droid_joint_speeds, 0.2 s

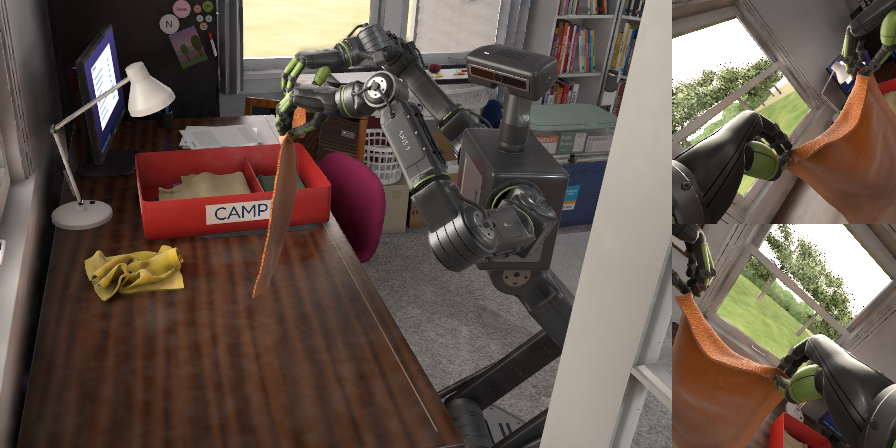R joints 133 41 -89 106 74 -65 58, 508 -78 492, 51 16 -85, 81 26 53, 1, tips 19 42 122, 21 60 125, 4 57 125, -13 54 122, -27 55 109. L joints 113 51 -65 103 82 -66 31, 512 150 494, 47 -25 -85, -74 41 -53, 0, tips 15 -43 121, 21 -59 125, 4 -59 124, -12 -54 122, -28 -56 109. Torso joints 346. Base. Camera 525 1453 956, -7 -89 -45, -100 6 5

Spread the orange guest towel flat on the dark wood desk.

[0.00, 0.00, 0.00, 0.00, 0.00, 0.00, 0.00, 1.00, 0.000, 0.000, 0.000, 0.000, 0.000, 0.000, 0.000, 0.000, 0.000, 0.000, 0.000, 0.000, 0.000, 0.000, 0.000, 0.00, 0.00, 0.00, 0.00, 0.00, 0.00, 0.00, 1.00, 0.000, 0.000, 0.000, 0.000, 0.000, 0.000, 0.000, 0.000, 0.000, 0.000, 0.000, 0.000, 0.000, 0.000, 0.000, 0.000, -0.021, 0.064, 0.52]
